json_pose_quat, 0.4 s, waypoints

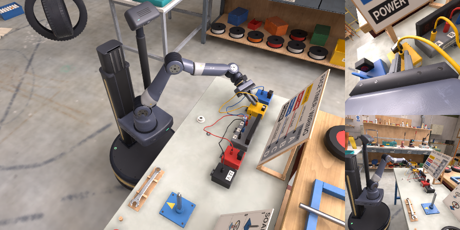R 596 382 72, 88 -13 -45, -16 -99 -1, 12. Base. Camera 969 -606 1059, -49 46 -74, 72 70 -4
{"arm": {"position": [0.596, 0.382, 0.072], "rotation": [0.037, 0.849, -0.069, 0.522], "gripper": 0.012}, "base": [0.000, 0.000, 0.000]}

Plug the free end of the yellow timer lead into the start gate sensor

{"arm": {"position": [0.597, 0.382, 0.061], "rotation": [0.037, 0.851, -0.069, 0.519], "gripper": 0.000}}
